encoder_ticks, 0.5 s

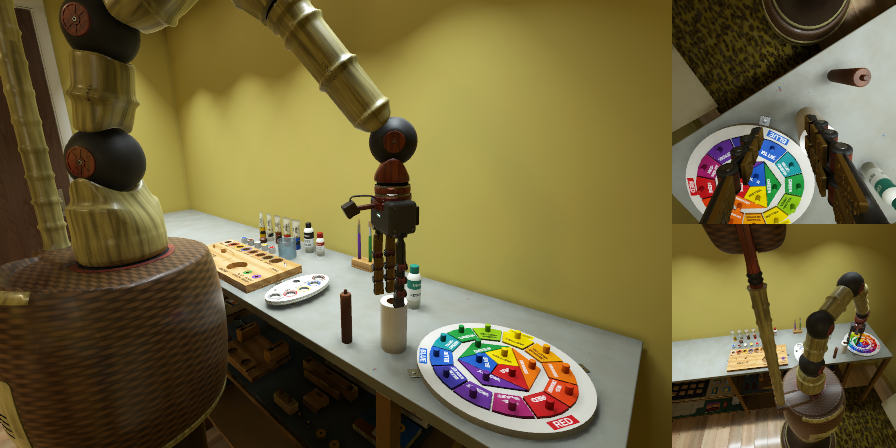R joints 60 10 46 86 1 39 -22, 308 -447 164, 0 0 -100, 62 78 0, 50. Torso joints 340. Base. Camera -225 -706 446, 79 57 -25, 58 -81 -3
2732,2160,2572,3023,2062,2490,1793,50,340,0,0,2048

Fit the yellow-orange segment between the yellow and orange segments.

2733,2152,2574,3035,2061,2491,1792,50,340,0,0,2048
